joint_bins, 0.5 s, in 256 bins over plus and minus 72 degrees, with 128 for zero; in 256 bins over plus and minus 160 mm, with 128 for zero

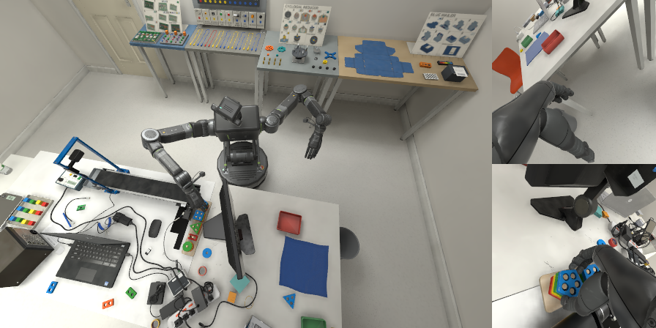R joints -29 125 50 108 98 -44 19, 579 -230 69, 0 0 -100, 87 50 0, 47, tips 14 15 124, 24 77 126, 6 78 126, -10 43 56, -22 42 51. L joints 105 140 -74 127 124 -69 -39, 248 472 73, 0 0 -100, -91 42 0, 96, tips 15 12 123, 21 -106 124, 4 -106 125, -13 -107 122, -28 -104 102. Torso joints 84. Base. Camera 909 52 1163, -47 -1 -88, 5 100 -3

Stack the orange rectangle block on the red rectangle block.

130 127 131 128 131 123 126 145 128 125 128 128 131 128 128 131 128 128 127 130 128 128 128 128 128 129 128 129 127 128 255 128 128 128 128 128 128 128 128 128 128 128 128 128 128 128 127 128 128 128
